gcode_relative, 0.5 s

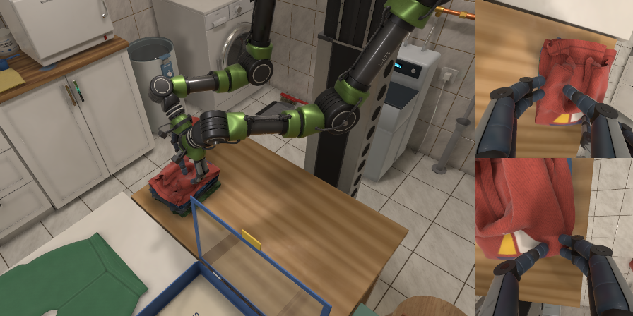R 470 -272 87, 8 13 -99, 4 -99 -12, 15, tips 0 -17 145, 12 15 146, -12 15 147. L 549 -154 126, 17 -11 -98, 9 -99 12, 26, tips 0 22 146, 12 -21 146, -12 -21 147. Base. Camera 955 486 909, -49 -52 -70, -68 73 -5

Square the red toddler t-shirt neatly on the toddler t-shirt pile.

T1 G91 G1 X0.0 Y0.0 Z0.0 A0.0 B0.0 C0.0 S15.1
T1 M100 (thumb) 0.0 1.4 0.6
T2 G91 G1 X20.3 Y-11.6 Z9.5 A-1.0 B4.3 C-3.7 S31.2
T2 M100 (thumb) 0.0 1.6 0.0
T2 M100 (index) 0.0 -1.6 0.0
T2 M100 (middle) 0.0 -1.7 0.0
